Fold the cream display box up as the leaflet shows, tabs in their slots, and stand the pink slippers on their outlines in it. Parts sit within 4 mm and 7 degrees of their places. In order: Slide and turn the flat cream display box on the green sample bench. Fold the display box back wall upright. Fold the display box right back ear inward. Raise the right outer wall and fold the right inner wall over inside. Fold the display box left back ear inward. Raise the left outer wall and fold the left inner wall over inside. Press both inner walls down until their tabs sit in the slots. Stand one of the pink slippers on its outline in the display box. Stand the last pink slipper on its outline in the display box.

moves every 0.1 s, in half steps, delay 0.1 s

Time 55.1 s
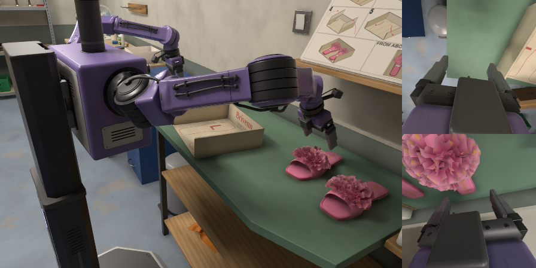C525 R609608461543587524447503585094e540537381 L479593575516598508544500410094e387527570

hold
hold
hold
R500536504480496513500
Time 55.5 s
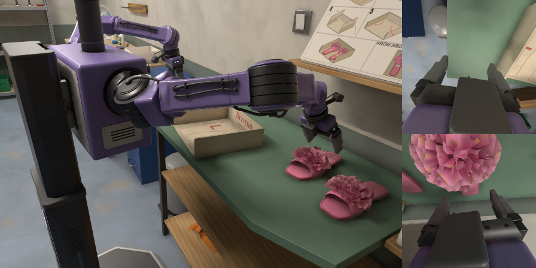C525 R609609460544587524444506582094e540537381 L479593575516598508544500410094e387527570

R501570509464492528500
R502588503456496545500e532524627
R504580495460502557500e527546626
R503560491473508558500
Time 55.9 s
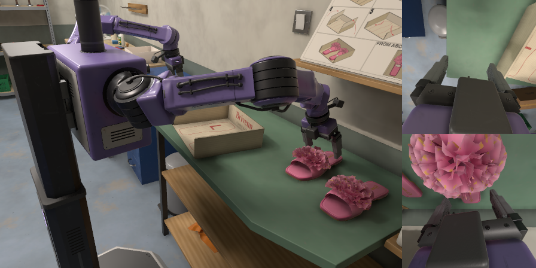C525 R610618461530595509441511580094e544539396 L479593575516598508544500410094e387527570

R500544493484508556500
R498530497493506540500
R496518500
R497510499501500509500
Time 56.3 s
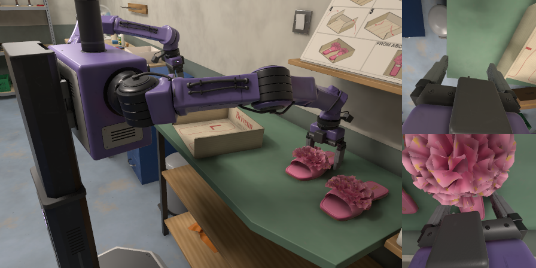C525 R610626459502600500442502581094e546548410 L479593575516598508544500410094e387527570

R498502501501500502492
R501500497
R502500499500500500492
hold
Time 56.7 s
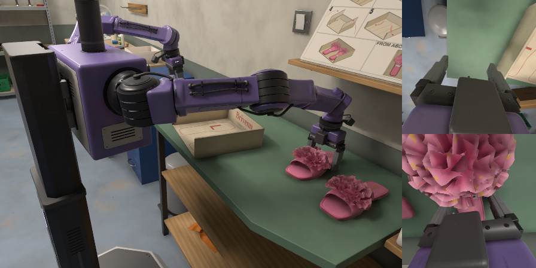C525 R610626459500600500442500581077e546549411 L479593575516598508544500410094e387527571

R500500500500500500492
hold
R500498500500500500492
hold
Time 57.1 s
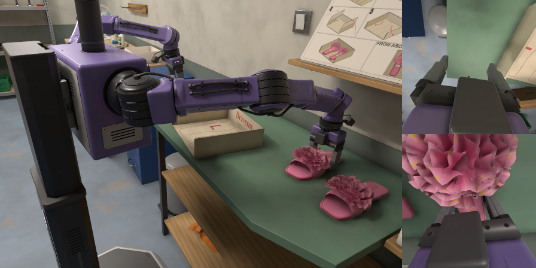C525 R610627459500600500442500581072e546549411 L479593575516598508544500410094e387527571

hold
R498500501e501510494
Re502516492
Re502526484
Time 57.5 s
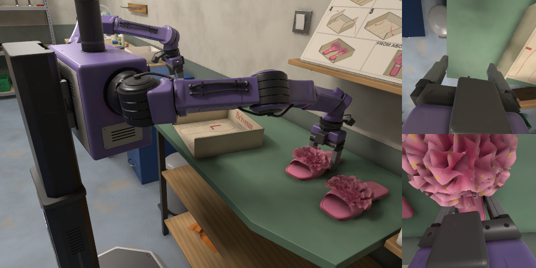C525 R610627460500600500442500581072e546550410 L479593575516598508544500410094e387527571

hold
R495494496500504500500e502520477
R485486491500510500500
R464478481500520500500
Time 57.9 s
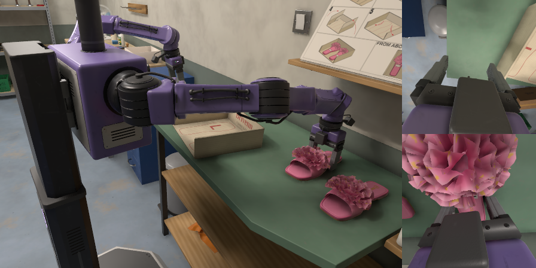C525 R609626459500600500443500582072e546553407 L479593575515599508544500410094e387527571

R438472471500534500500
R407468460500552500500
R377462453501572502500
R357450459502590503500
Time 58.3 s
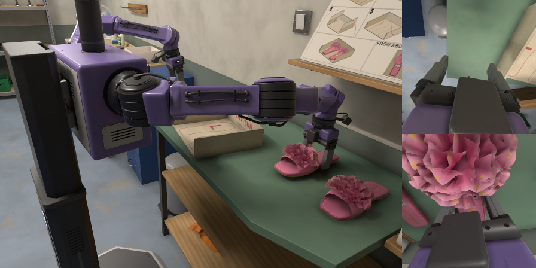C525 R598622454502600500463501593072e544547392 L479593575516599508544500410094e387527571

R352434474503602505500e466458396
R360416498502606506500e469460427
R372400523500608507500e478456462
R385398546499608506500
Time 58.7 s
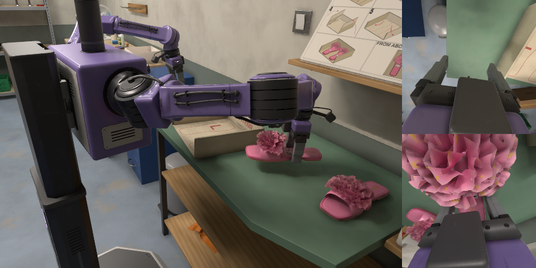C525 R577610452501600502517498599072e539540378 L479593575516598508544500410094e387527571

R391406563499610506500
R394426578498610504500
R394452590498610504500
R396474601497610502500e498430589
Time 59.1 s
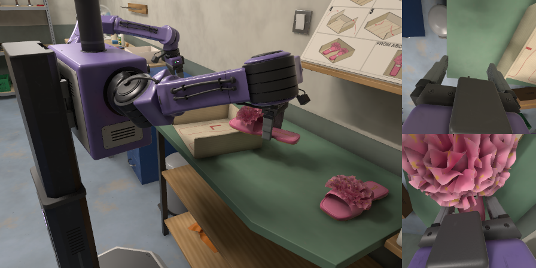C525 R562598461500600501563499577072e538533380 L479593575515598508544500410094e387527571

R395494606498608501500
R395504611498608501500
R395510613500608500500
R395510613500608500500e468440630
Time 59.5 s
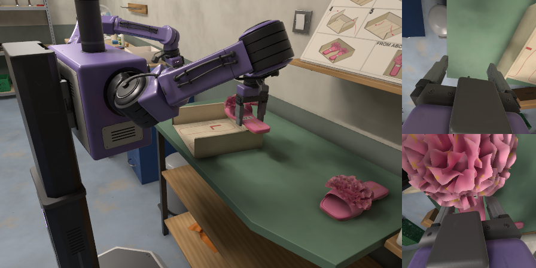C525 R544597480500600499597500523072e537519400 L479593575515598508544500410094e387527570

R395510613502610499500e457446633
R396508615502610499500e447452632
R396506615502610499500e436458632
R396506615503608501500
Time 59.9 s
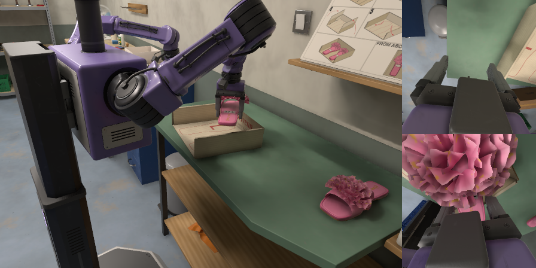C525 R529599498500600499594499465072e530511421 L479593575516598508544500410094e387527570

R394508616503608501500
R394508616503608501500
R397510617502608499500e402494621
R410508601502594499500e421508599
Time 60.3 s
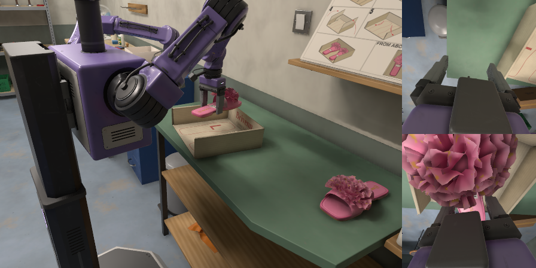C525 R515600513500600499565499424072e520507436 L479593575515598508544500410094e387527570

R438506569502564499500e450512563
hold
R489500512503512501500
hold
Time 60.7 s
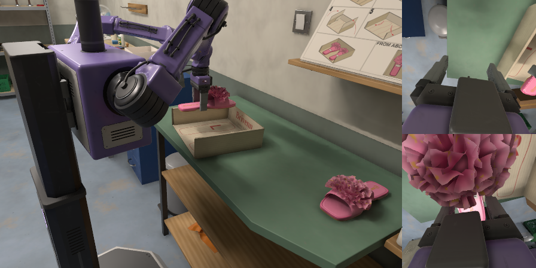C525 R505601524500600499535499406072e510509449 L479593576516598508544500410094e387527571

hold
R502540503
R505578504
R508608505
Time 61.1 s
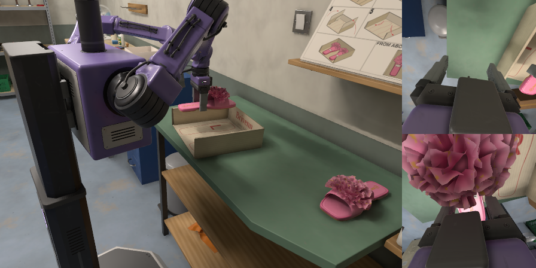C525 R505605524500600499535499406072e510511451 L479593575516598508544500410094e387527571

R508606505e510554537
R507590503
R503572501
R500554500
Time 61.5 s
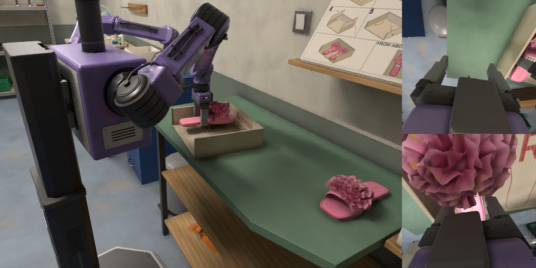C525 R506621525500600499535499406072e511518456 L479593575516598508544500410094e387527570

R499540498
R500524500
R500512500500500500520
hold
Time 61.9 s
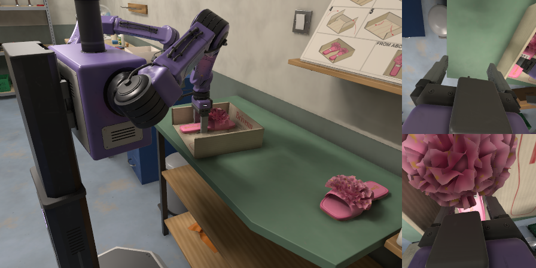C525 R506626525500600499535500406072e511521457 L479593575516598508544500410094e387527570

hold
hold
R500494500
R499460498
R501420494500498500500
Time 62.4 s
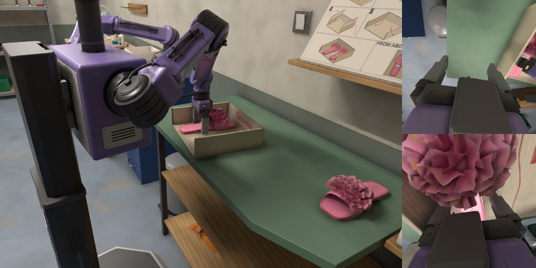C525 R506626525500600499535500406092e511521458 L479593575516598508544500410094e387527570

R521388477501482497500e515440445
R547382455501460497500
R582404428501434494500
R610432405500414493500e578470378
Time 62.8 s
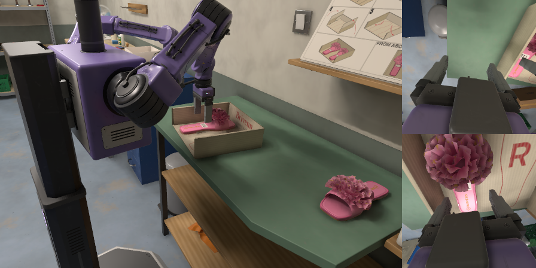C525 R511608520501600500549500413092e515511447 L479593575516598508544500410094e387527571

R628456389501400490500e587488365
R635470381500394488500e587506355
R636478379499390487500e582520351
R636482379496390486500e571534349
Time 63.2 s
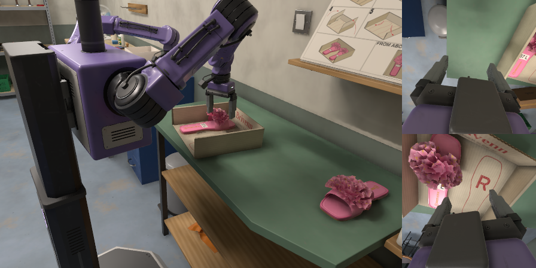C525 R531602503506600503587496450092e528510425 L479593575516598508544500410094e387527571

R638486378495390484500e561544351
R639490379492390484500e547554353
R639492379492390484500e536562357
R639496379489390483500e525568362
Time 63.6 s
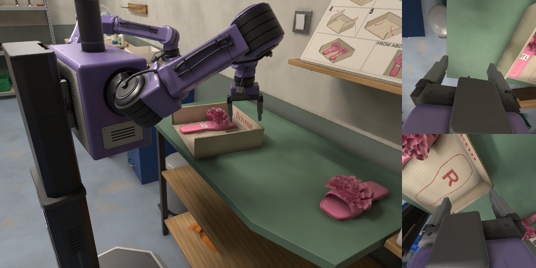C525 R552599484511599506599488506092e536518402 L479593575516598508544500410094e387527571

R639498376488390482500e513570370
R639498376487392480500e504572381
R639500376486392478500e496572391
R639500376483392478500e491568406
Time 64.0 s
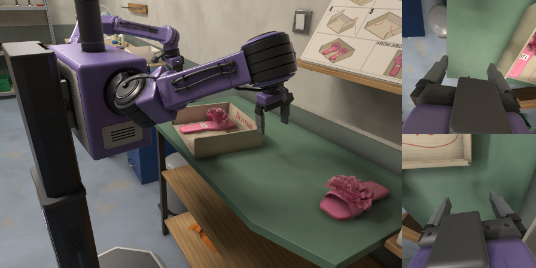C525 R573599466517598509578481560092e538529383 L479593575516598508544500410094e387527571

R639502376483392478500e486564416
R639502376480392477500e484556432
R636506376480394477500
R635510374479396475500
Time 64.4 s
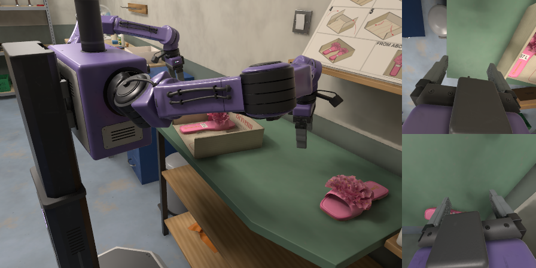C525 R594599447522597512530482594092e536538371 L479593575516598508544500410094e387527571

R630522373479398475500
R625534369479400475500
R617550367479406475500
R604558370480414477500
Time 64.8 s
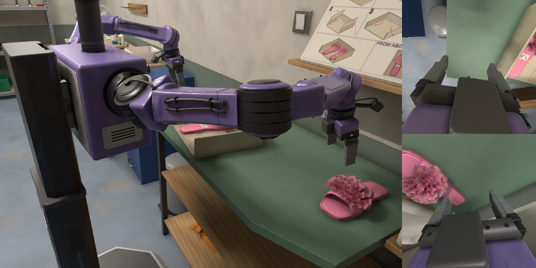C525 R611602430526595514481490598092e534542367 L479593575516598508544500410094e387527570

R574548404485440481500
R541530442491464489500
R516512477
hold
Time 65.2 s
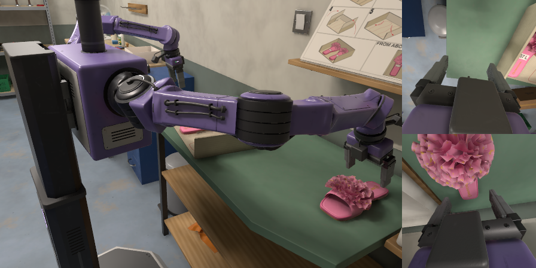C525 R622609416529594517450500587092e534546365 L479593575516598508544500410094e387527570

R502500499499500498500
hold
hold
hold
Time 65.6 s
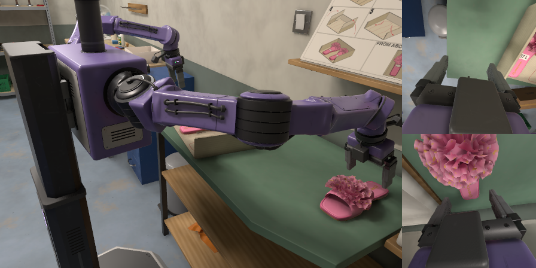C525 R623609415530594516450501586092e534546365 L479593575516598508544500410094e387527570

R496538500493500512500
R493574497485498524500
R497592495478500536500e550510592
R501584494475502542500e554518617
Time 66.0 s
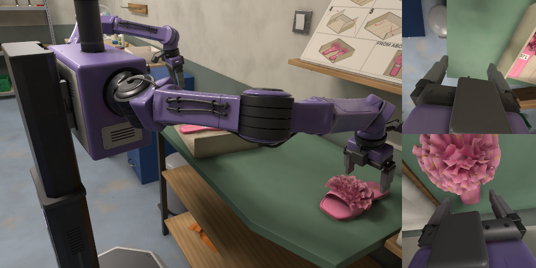C525 R622615415524596513449501586092e535546368 L479593575516598508544500410094e387527571

R504562500480504539500e548528619
R504546502483502533500e536534610
R500528504490502521500
R498516501493500512500
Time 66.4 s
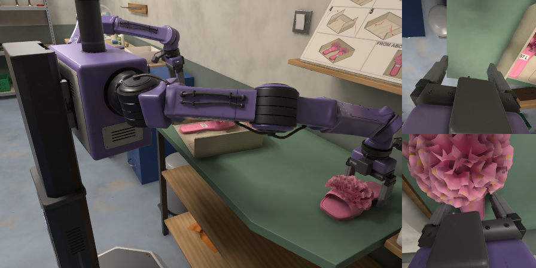C525 R623626415502600501450500587092e544551389 L479593575516598508544500410094e387527571

hold
R499504498498500501492
hold
hold
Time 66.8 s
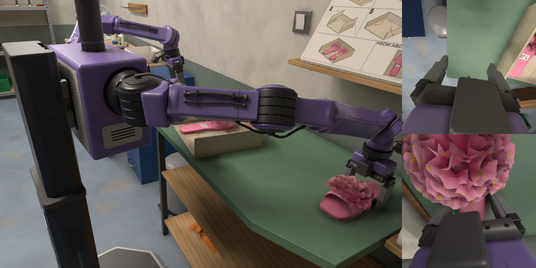C525 R622627415500600500450500587084e545552391 L479593575516598508544500410094e387527571

R500498500500500500492
hold
R500498500500500500492
hold
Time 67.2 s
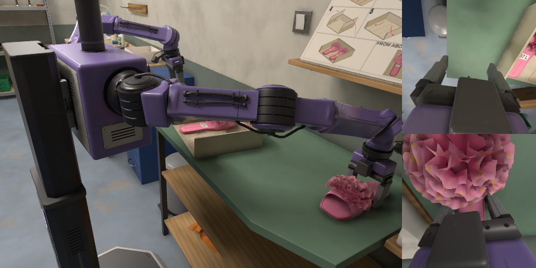C525 R622627415500600500450500587072e545552391 L479593575516598508544500410094e387527571

R500500500500500500492
hold
R500500500500500500492
R498498501
R487490506500508500500
R473480513502520499500
